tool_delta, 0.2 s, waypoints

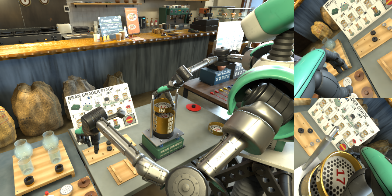R 94 512 919, 3 100 -2, -82 3 58, 96, tips 15 -16 120, 21 114 119, 4 114 120, -12 112 119, -27 107 100. L -205 525 597, 0 100 -1, 57 0 -82, 37, tips 15 -21 125, 24 -73 126, 6 -73 125, -10 -40 66, -21 -39 59. Base. Camera 790, 1 45 89, 100 -1 0

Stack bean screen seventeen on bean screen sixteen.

R503490502501500501500t499516504i499485505m500495501l499503498 L500500500500500500499t500500500i500500500m500500501r500500500l500500499 B500500500
